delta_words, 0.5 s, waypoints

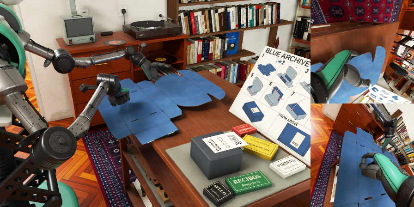R -165 548 1010, 12 99 10, 2 -10 99, 0, tips 33 78 94, 29 110 121, 5 40 64, -10 38 59, -22 37 54. L 55 495 1297, 88 0 -47, -16 -94 -30, 70, tips 15 -5 124, 21 -89 125, 4 -90 125, -12 -90 121, -28 -92 108. Base. Camera 1298, -1 46 89, 100 2 0

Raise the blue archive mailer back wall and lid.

R right 15 down 7 away 25 tipaway 8 cw 19 tipleft 2t500500500i499499501m500500500r500500500l500500500 L right 0 tipaway 0 close 1t500500500i500500500m500500500r500499500l500500500 B500500500
